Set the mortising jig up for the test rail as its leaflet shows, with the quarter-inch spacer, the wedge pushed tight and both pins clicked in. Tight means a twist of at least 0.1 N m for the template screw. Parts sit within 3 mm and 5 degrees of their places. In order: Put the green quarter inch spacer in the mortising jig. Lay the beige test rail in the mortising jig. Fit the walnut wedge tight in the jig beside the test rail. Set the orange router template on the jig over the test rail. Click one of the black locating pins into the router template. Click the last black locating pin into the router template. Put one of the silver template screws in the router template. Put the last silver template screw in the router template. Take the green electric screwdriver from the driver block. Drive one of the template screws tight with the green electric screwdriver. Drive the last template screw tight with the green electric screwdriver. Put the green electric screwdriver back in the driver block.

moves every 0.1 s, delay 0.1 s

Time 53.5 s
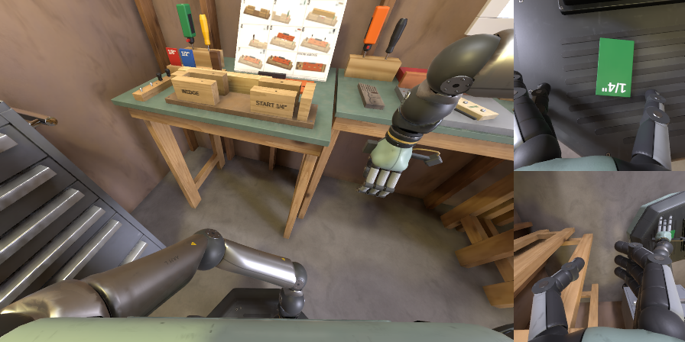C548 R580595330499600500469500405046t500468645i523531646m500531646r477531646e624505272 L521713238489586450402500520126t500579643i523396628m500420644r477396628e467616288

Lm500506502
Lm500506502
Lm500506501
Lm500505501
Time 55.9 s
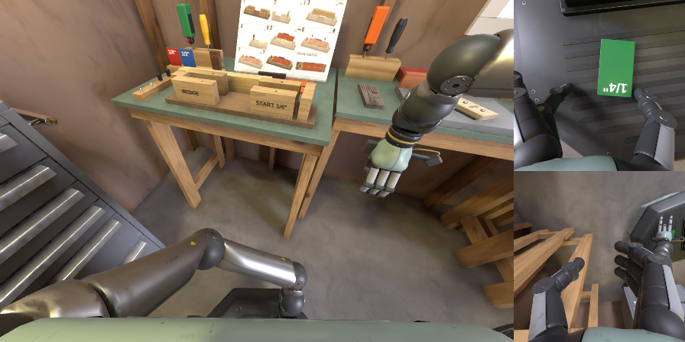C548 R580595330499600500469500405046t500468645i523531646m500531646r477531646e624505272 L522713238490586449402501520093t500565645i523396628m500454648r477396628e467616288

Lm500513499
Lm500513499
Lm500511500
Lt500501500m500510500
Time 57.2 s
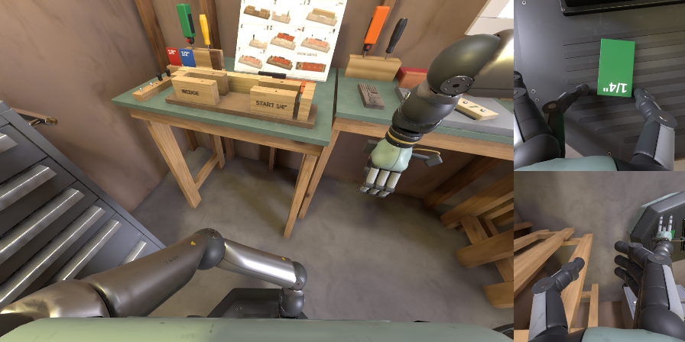C548 R580595330499600500469500405046t500468645i523531646m500531646r477531646e624505272 L522713238490586449402500520070t500565645i523396628m500477647r477396628e467616288

Lm500508499
hold
hold
hold
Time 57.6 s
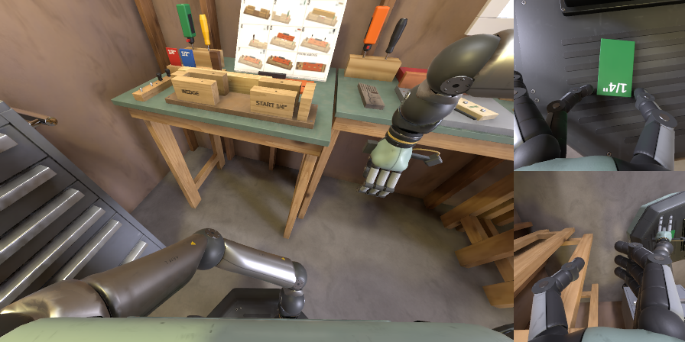C548 R580595330499600500469500405046t500468645i523531646m500531646r477531646e624505272 L522713238490586449402500520063t500564645i523396628m500484647r477396628e467616288

Lt500493500m500508499
Lm500508499
Lm500508499
hold
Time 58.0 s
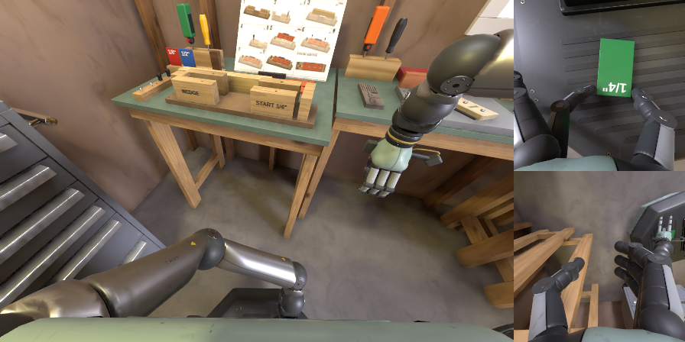C548 R580595330499600500469500405046t500468645i523531646m500531646r477531646e624505272 L521713238490586449402500520052t500560645i523396628m500490646r477396628e467616288

Lt500499500
Lt500502500
Lt500504500
Lt500505500
Lt500505500
Lt500499500
Lt500495500
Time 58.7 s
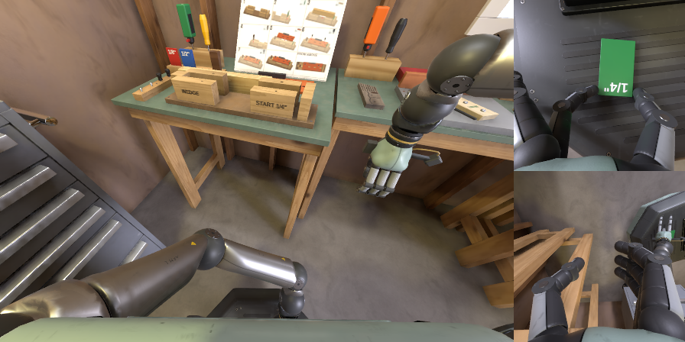C548 R580595330499600500469500405046t500468645i523531646m500531646r477531646e624505272 L521713238489586449402500520053t500563645i523396628m500492646r477396628e467616288

Lt500494500
Lt500495500
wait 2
Lt500499501
hold
Lt500501501
L499500499t500501501
L499499499
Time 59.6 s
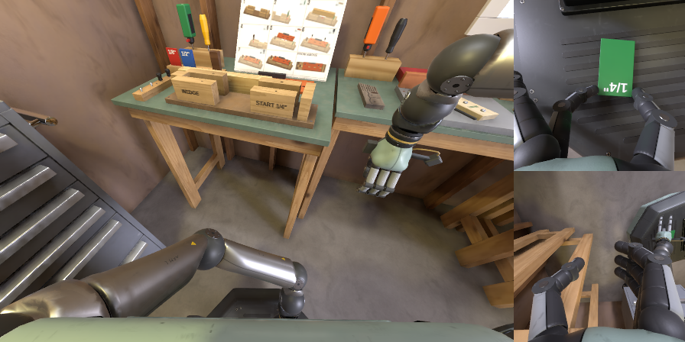C548 R580595330499600500469500405046t500468645i523531646m500531646r477531646e624505272 L521713238489586449402500520052t500561645i523396628m500492646r477396628e467616288

L499498500m500503499
L500497500m500504498
L500497500t500497500m500503499
L500497500t500497499m500501500
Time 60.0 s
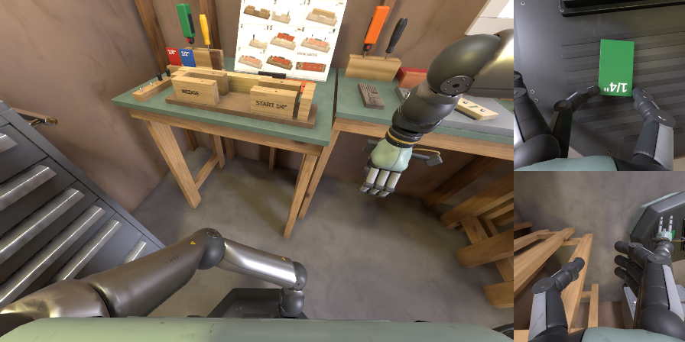C548 R580595330499600500469500405046t500468645i523531646m500531646r477531646e624505272 L521712238489586450402500520049t500562646i523396628m500495645r477396628e467616288

L499496500t500497499m500499500
L499496499t500498499
hold
L500499500m500499501
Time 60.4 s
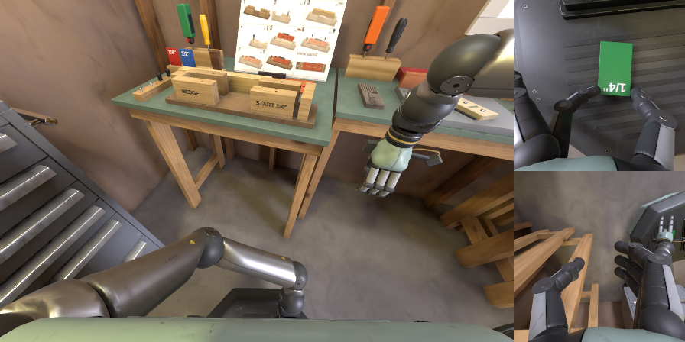C548 R580595330499600500469500405046t500468645i523531646m500531646r477531646e624505272 L521711238489586450402500520046t500558645i523396628m500495645r477396628e466616289

hold
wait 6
L499493499
L498488499500501499500
L498491500502506498500
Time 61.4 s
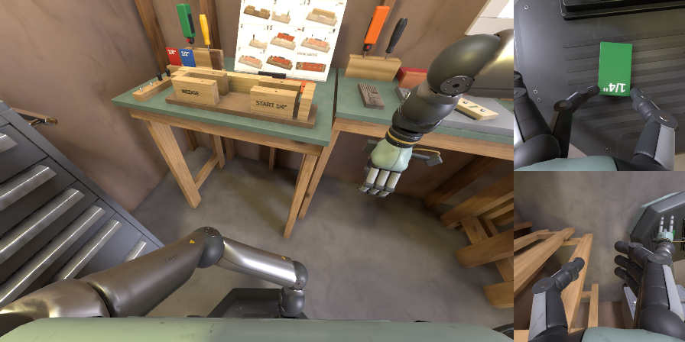C548 R580595330499600500469500405046t500468645i523531646m500531646r477531646e624505272 L521710238489586450402500520047t500558645i523396628m500494646r477396628e466615289

L499496499503512496500
L499498498503515495500
L498498499504517495500
L498498499504517494500
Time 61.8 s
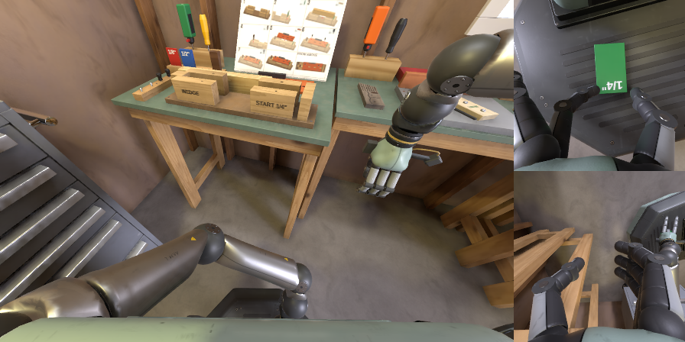C548 R580595330499600500469500405046t500468645i523531646m500531646r477531646e624505272 L520707238487588454406504535047t500558645i523396628m500494646r477396628e468613291

L497498498504516494500
L497499498504516495500
L497499498503517495500
L497499499503517494500
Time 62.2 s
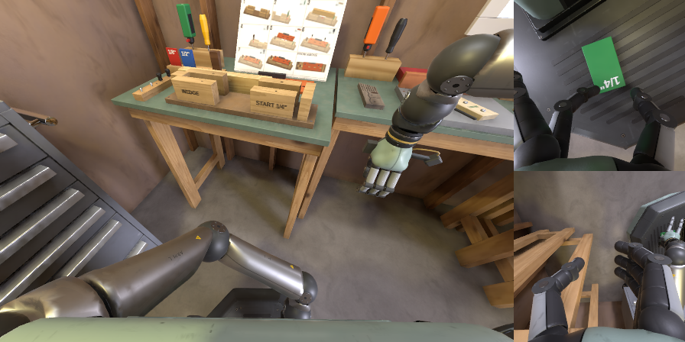C548 R580595330499600500469500405046t500468645i523531646m500531646r477531646e624505272 L519707238484592464419508558047t500558645i523396628m500494646r477396628e471611292

L496499499504516494500
L497499498504516495500e502502497
L497499498504516495500e498508494
L497499498504516494500e496508494
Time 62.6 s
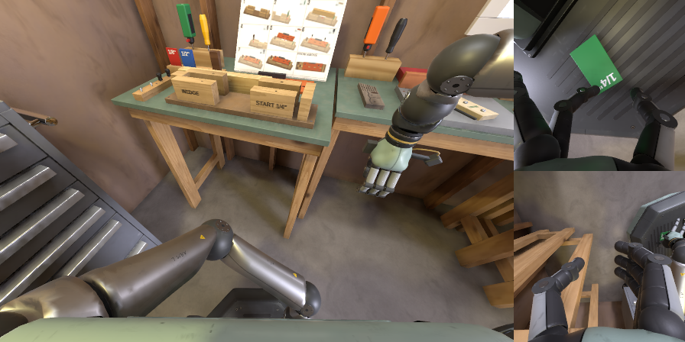C548 R580595330499600500469500405046t500468645i523531646m500531646r477531646e624505272 L518707238483595473437511577047t500558645i523396628m500494646r477396628e473610292

L497498499504517494500
L496499499504517495500e499502498
L496499498504516495500e499503498
L496499498504516494500e497503498
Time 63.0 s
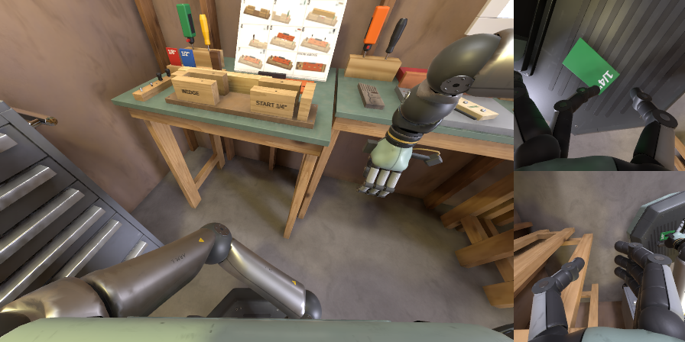C548 R580594330499600500469500405046t500468645i523531646m500531646r477531646e624505272 L517706238486597482459511591047t500558645i523396628m500494646r477396628e472612290

L497499499504517494500e498501500
L497499498504517495500
L497499499504517495500
L496499499504516494500
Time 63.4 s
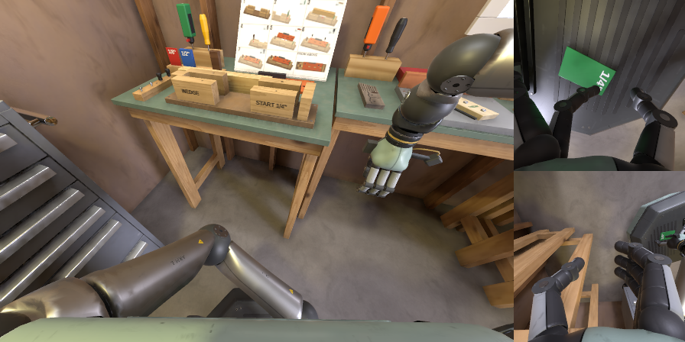C548 R580594330499600500469500405046t500468645i523531646m500531646r477531646e624505272 L516706237490599491485507599047t500558645i523396628m500494646r477396628e472612290

L496499499504516494500e493501502
L497499499503515495500e489506499
L497499499503513496500
L497500499502509497500e494503500
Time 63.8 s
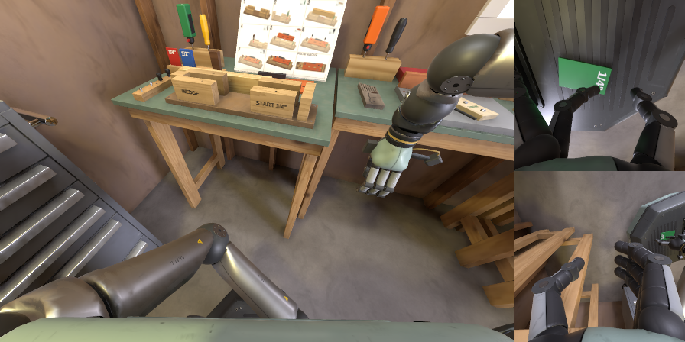C548 R580594330499600500469500405046t500468645i523531646m500531646r477531646e624505272 L514706237497600498509503600047t500558645i523396628m500494646r477396628e469613291

L498500499501505498500
Le495503499
hold
hold
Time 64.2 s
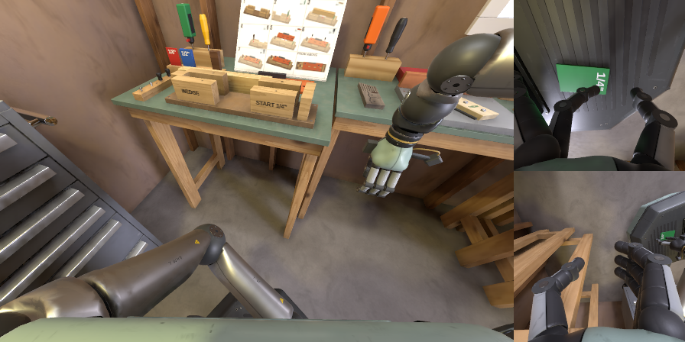C548 R580594330499600500469500405046t500468645i523531646m500531646r477531646e624505272 L514706237500600500518500598047t500558645i523396628m500494646r477396628e467614290

hold
Li500510508m500494499r500511509
Li500512510m500492501r500512509
Li500512509m500487504r500512509
Li500513508m500487504r500513508
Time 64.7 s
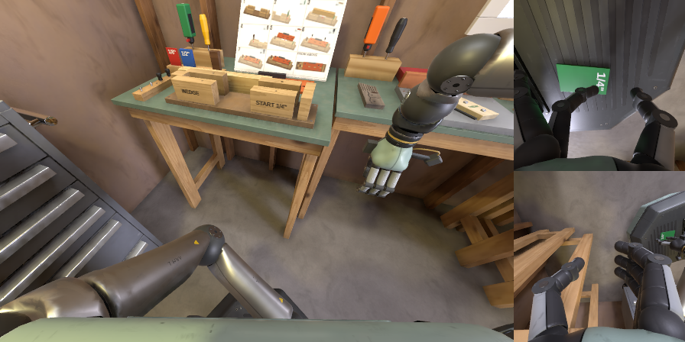C548 R580594330499600500469500405046t500468645i523531646m500531646r477531646e624505272 L514706237500600500518500598050t500558645i523403633m500490645r477403634e467614290

Li500510506m500486503r500513507
Li500510506m500486502r500511506
Li500509504m500486502r500509504
Li500507503m500486501r500508503
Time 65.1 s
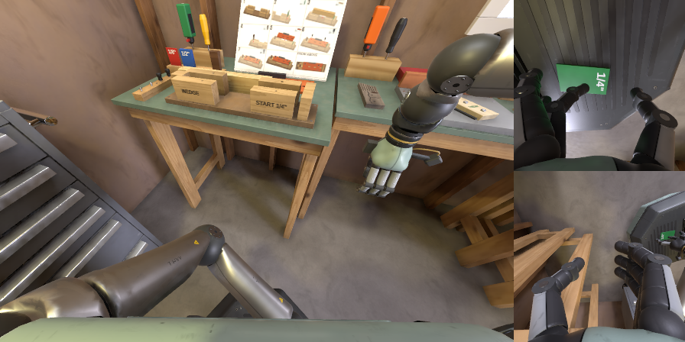C548 R580594330499600500469500405046t500468645i523531646m500531646r477531646e624505272 L514706237500600500518500598066t500558645i523415642m500475650r477418642e467614290

Lm500486500
Li500505501m500486500r500506502
Li500505501m500486499r500505501
Li500505501m500487499r500505501
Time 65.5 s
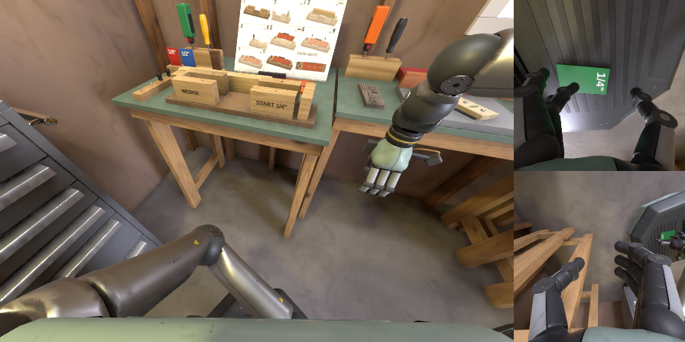C548 R580594330499600500469500405046t500468645i523531646m500531646r477531646e624505272 L514706237500600500518500598080t500558645i523422644m500460651r477425645e467614290

Li500505501m500489498r500504501
Li500506501m500489497r500504500
Li500506501m500490497r500504500
Li500505501m500491497r500504500
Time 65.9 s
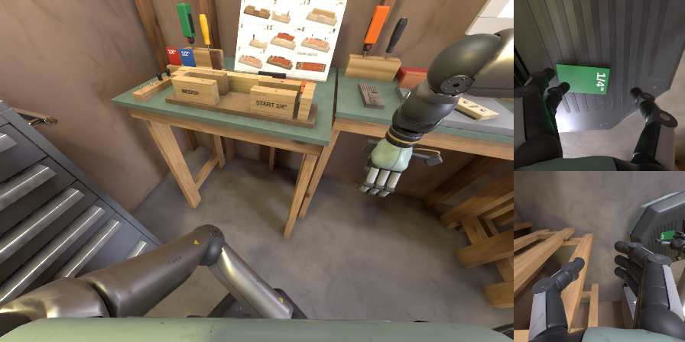C548 R580594330499600500469500405046t500468645i523531646m500531646r477531646e624505272 L514706237500600500518500598096t500558645i523429646m500444649r477431646e467614290

Lt500499500i500504500r500503500
Li500505500m500494499
Lm500499501
Lm500499501
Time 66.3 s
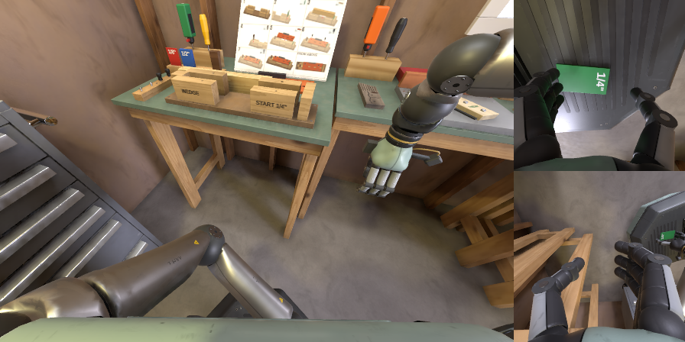C548 R580594330499600500469500405046t500468645i523531646m500531646r477531646e624505272 L514706237500600500518500598105t500558645i523437646m500435646r477436646e467614290

Lm500499501
Lm500497500
Lm500496500
Lm500496499
Lm500496499
hold
Lm500498500
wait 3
L500502494
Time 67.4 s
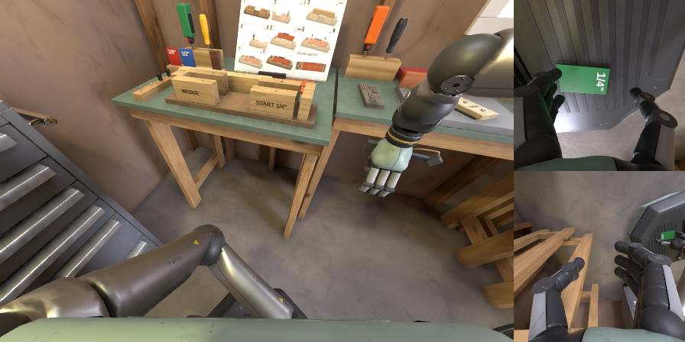C548 R580594330499600500469500405046t500468645i523531646m500531646r477531646e624505272 L514706237500600500518500598112t500557645i523438646m500427647r477436646e467614290

L499505489e497509490
L499506487e494513487
L498506488e494513487
L499506492e494510490
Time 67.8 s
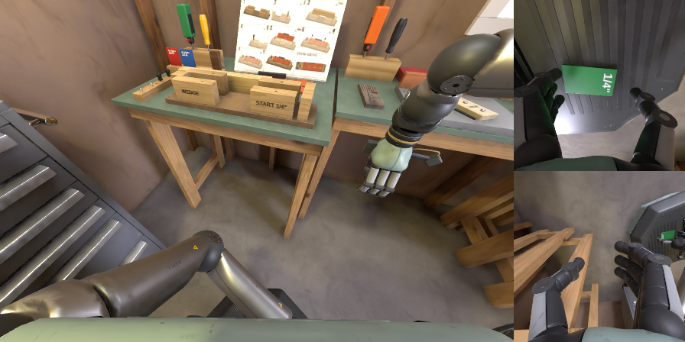C548 R580594330499600500469500405046t500468645i523531646m500531646r477531646e624505272 L514708233500600500518500598112t500557645i523438646m500428647r477436646e466618287

L499507496e493508492
L500507499e492506494
L500506500e492505495
L500504503e495502499
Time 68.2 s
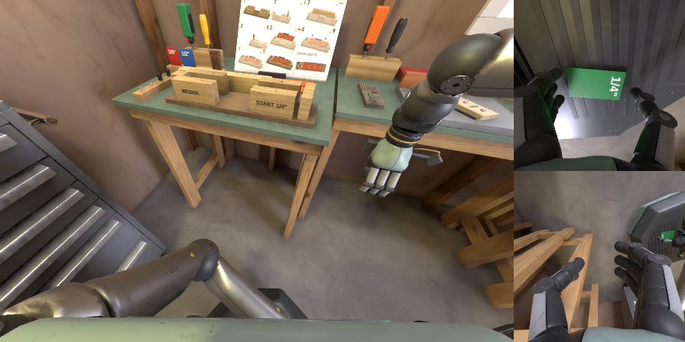C548 R580594330499600500469500405046t500468645i523531646m500531646r477531646e624505272 L513710231500600500518500598112t500557645i523438646m500428647r477436646e463621283

L500501505e498500502
L501500505
L501499505
L502499509
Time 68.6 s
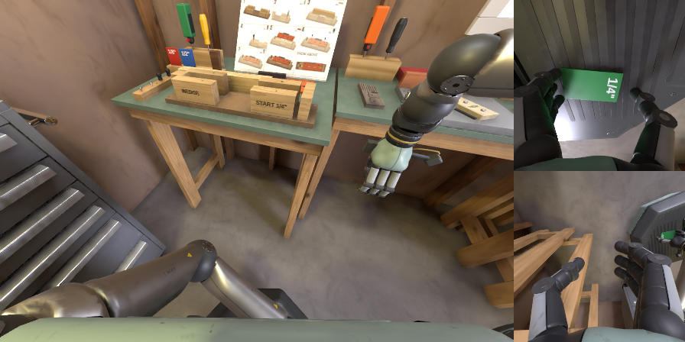C548 R580594330499600500469500405046t500468645i523531646m500531646r477531646e624505272 L514712233500600500518500598112t500557645i523438646m500428647r477436646e462622283

L503500512
L503500514i500500501
L502500515
L502500515i500501501
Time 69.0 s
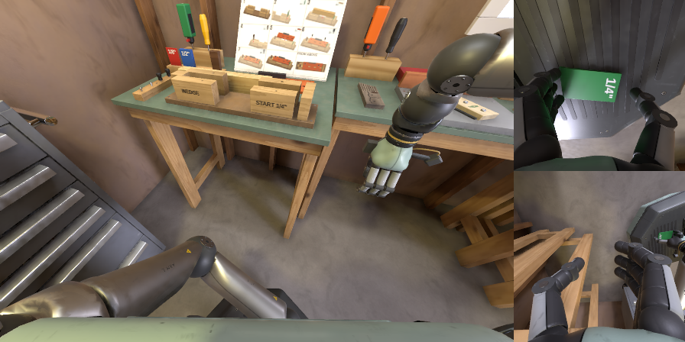C548 R580594330499600500469500405046t500468645i523531646m500531646r477531646e624505272 L515712237500600499518501598112t500557645i523437646m500428647r477436646e461620285

L502500514i500503501
L502500512i500506501r500501501
L502500508t500499500i500507501r500502501
L501500504
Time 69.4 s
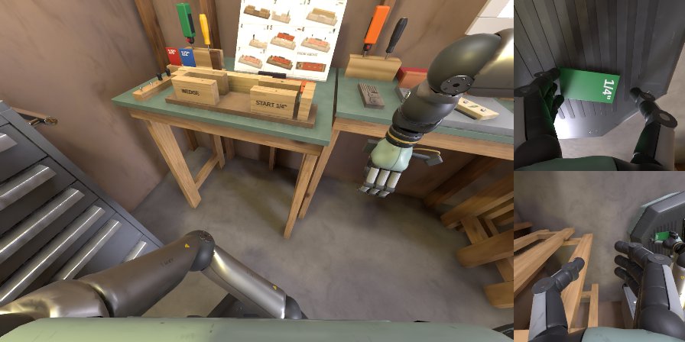C548 R580594330499600500469500405046t500468645i523531646m500531646r477531646e624505272 L516712244500600499518501598112t500557645i523436647m500428647r477435646e460618288

Li500506500r500503501
Li500503500
Li500501499
Li500497499r500502500
Li500494499r500501499
hold
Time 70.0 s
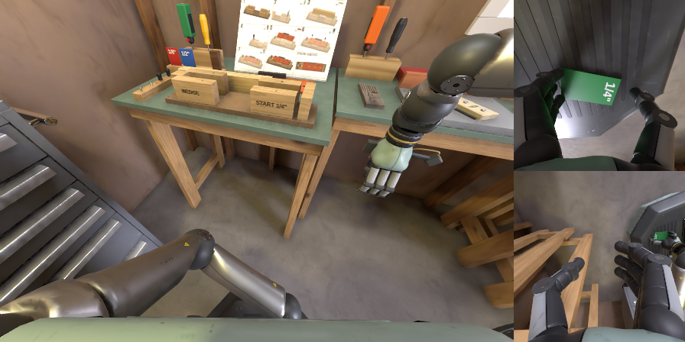C548 R580594330499600500469500405046t500468645i523531646m500531646r477531646e624505272 L516712245500600499518501598111t500556645i523441646m500428647r477436647e460618289

Lt500501500i500496500r500500499
Li500500501r500499499
Lt500506501i500501502m500494498r500498501
Lt500503502i500495500m500490496r500494499
Lt500506501i500493499m500490496r500493499
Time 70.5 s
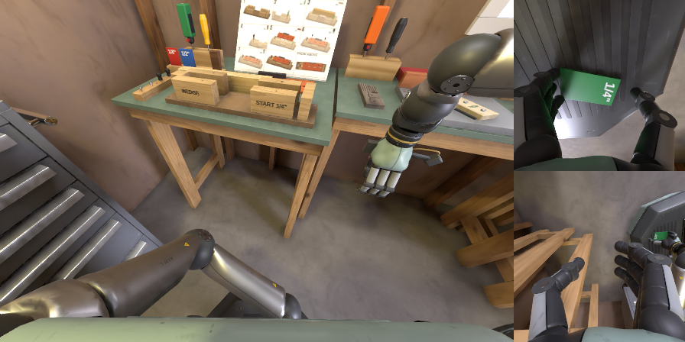C548 R580594330499600500469500405046t500468645i523531646m500531646r477531646e624505272 L516712245500600500518500598116t500559645i523435647m500425646r477435646e460618289

Lt500507500i500492498m500492496r500490497
Lt500508499i500493498m500496498r500493498
Lt500508499i500494498r500496500
Lt500508499i500495499
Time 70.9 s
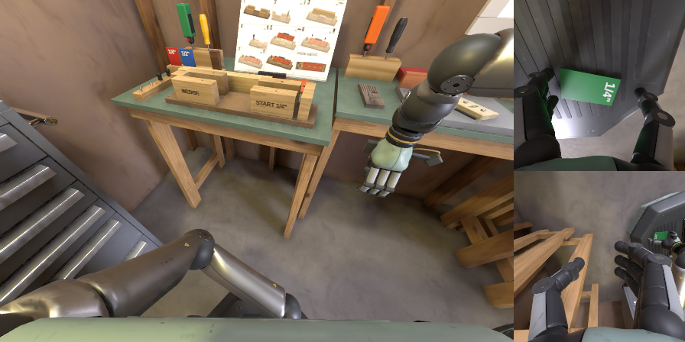C548 R580594330499600500469500405046t500468645i523531646m500531646r477531646e624505272 L516712245500600500518500598126t500566645i523427645m500416642r477426644e460618289

Lt500509498i500496499r500499501
Lt500510497i500496499r500497500
Lt500510496i500496499r500496499
Lt500510496i500496499r500495499
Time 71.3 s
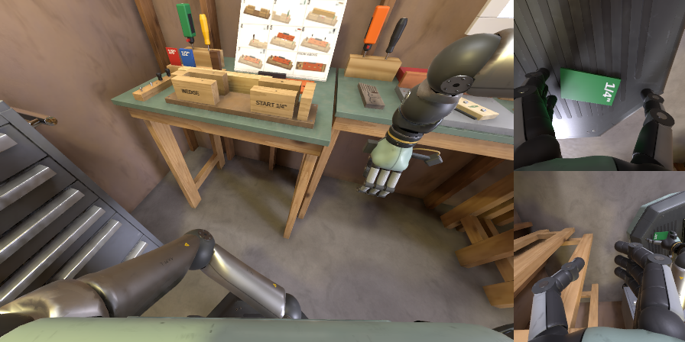C548 R580594330499600500469500405046t500468645i523531646m500531646r477531646e624505272 L516712245500600500518500598126t500575644i523422644m500416642r477424645e460618289

Lt500510496i500496499r500495498
Lt500508496i500496499r500495498
Lt500505497r500496498
L499500497500501500500i500499499
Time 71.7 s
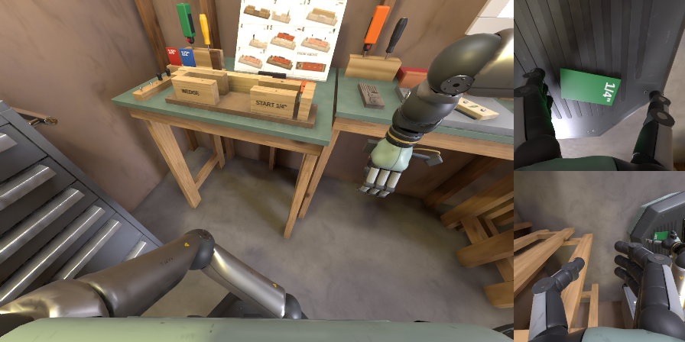C548 R580594330499600500469500405046t500468645i523531646m500531646r477531646e624505272 L516712245500600500518500598126t500586639i523416642m500416642r477418643e460618289

L499501495501502500500
L499501493501502500500
L499501493
L499501496500501500500
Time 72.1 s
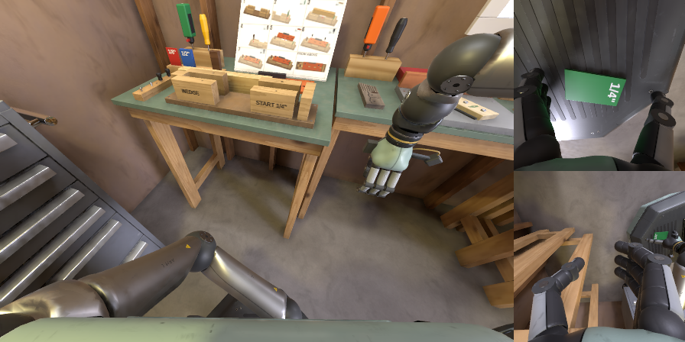C548 R580594330499600500469500405046t500468645i523531646m500531646r477531646e624505272 L516712242500600500520500598126t500588638i523416642m500416642r477416642e461618288

hold
L500499500
hold
Li500504502m500505503r500505503
Li500508503m500510504r500507503
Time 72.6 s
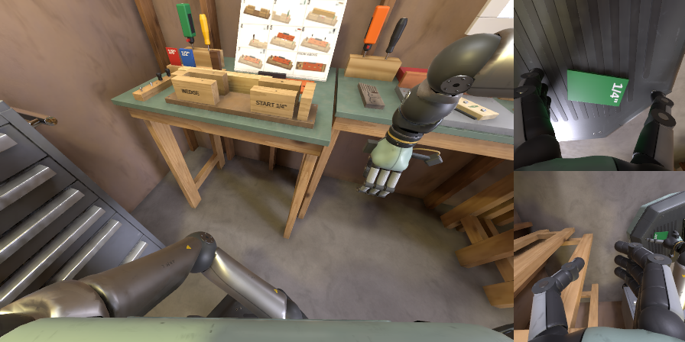C548 R580594330499600500469500405046t500468645i523531646m500531646r477531646e624505272 L516712242500600500521500598126t500588638i523416642m500416642r477416642e461619287

Lm500509504
Li500506502m500507502r500504501
Li500506502m500504501r500504501
Li500506502m500503501r500505501
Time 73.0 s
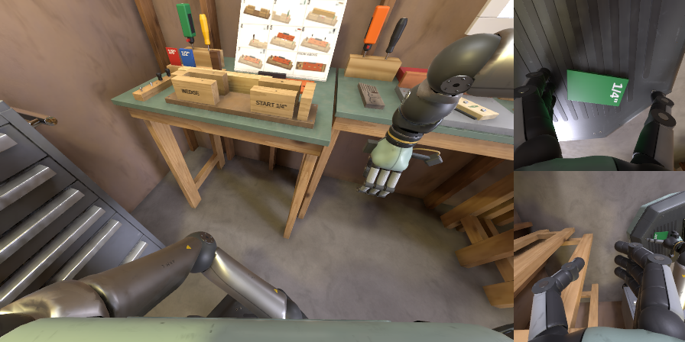C548 R580594330499600500469500405046t500468645i523531646m500531646r477531646e624505272 L516712242500600500521500598126t500588638i523423644m500426646r477423645e461619287

Li500506501r500505501
Li500505501r500505501
Li500505501r500505501
Li500505501r500505501
Lr500505501
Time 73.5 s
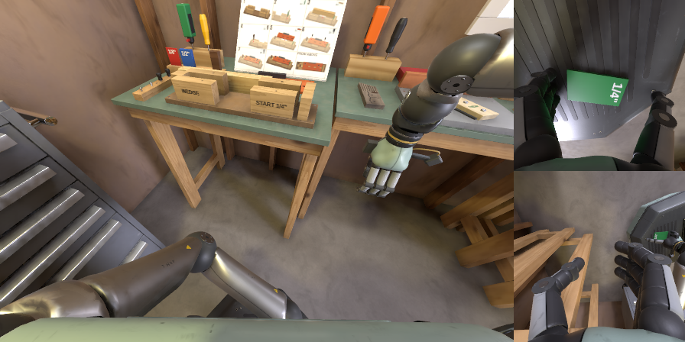C548 R580594330499600500469500405046t500468645i523531646m500531646r477531646e624505272 L516712242500600500521500598126t500588638i523431646m500428647r477429646e461619287

Li500504500r500505500
Li500502500
Lr500502500
L500500503
L501500506
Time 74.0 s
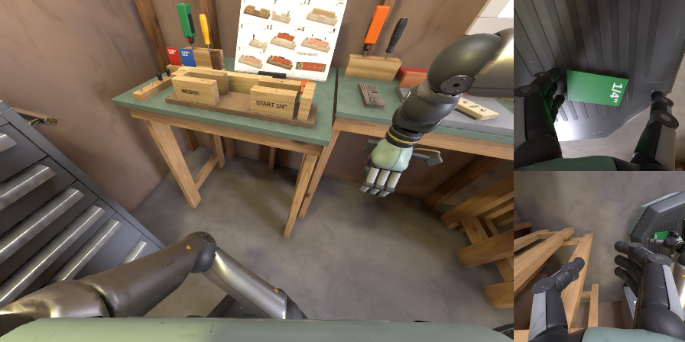C548 R580594330499600500469500405046t500468645i523531646m500531646r477531646e624505272 L516712242500600500521500598126t500588638i523436647m500428647r477436647e461619287

L502500508
L502499508
L502499512
L503500518
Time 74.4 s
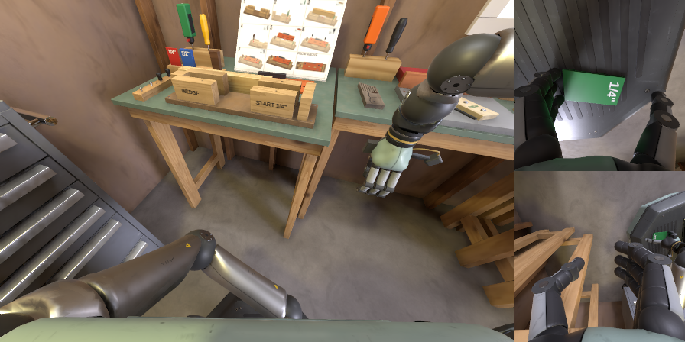C548 R580594330499600500469500405046t500468645i523531646m500531646r477531646e624505272 L517712245500600500521500598126t500588638i523436647m500428647r477436647e461618289

L505500522
L506500524
L505499524
L505499524
